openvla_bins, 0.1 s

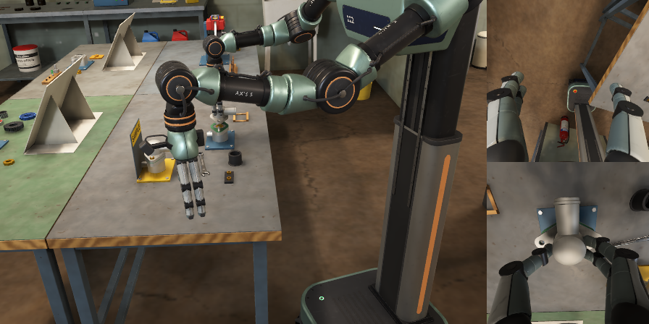R -95 -201 1718, 5 89 46, 1 46 -89, 41, tips 0 -29 145, 12 30 146, -12 28 146. L -114 62 946, 4 89 46, -30 -43 85, 126, tips 0 75 145, 12 -74 147, -12 -74 147. Base. Camera 745, -4 -89 -46

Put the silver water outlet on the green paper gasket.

128 132 130 128 128 128 53 128 128 128 128 128 128 128 128 128 128 128 128 128 128 128 255 128 128 128 128 128 128 128 128 128 128 128 128
